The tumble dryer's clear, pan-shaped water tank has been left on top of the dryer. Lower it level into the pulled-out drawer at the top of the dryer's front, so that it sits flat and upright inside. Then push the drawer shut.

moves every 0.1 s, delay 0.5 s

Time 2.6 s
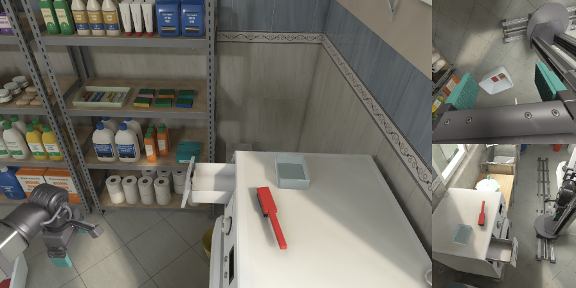C537 R402683369500600500495500400094e394635346

R500479500e500479500
R500486500e500486500
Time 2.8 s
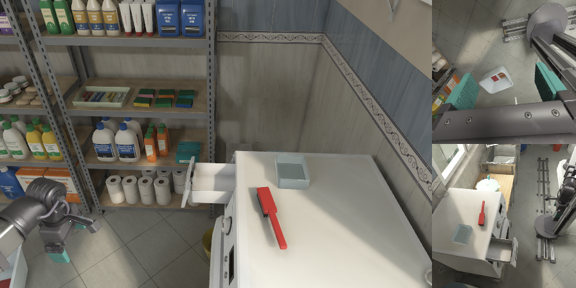C537 R402678369500600500495500400094e394630346

hold
hold
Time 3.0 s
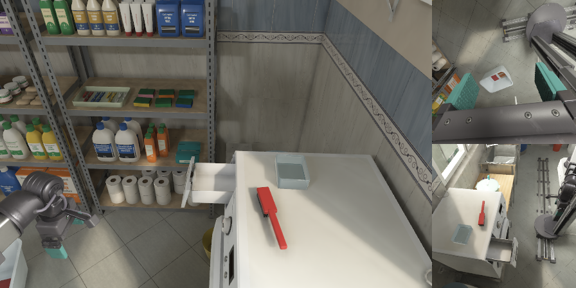C537 R402673369500600500495500400094e394625346

hold
hold
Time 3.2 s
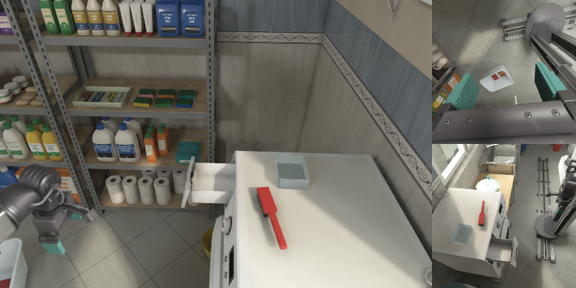C537 R402668369500600500495500400094e394619346

R512500497500497498460
R527500495500494496460
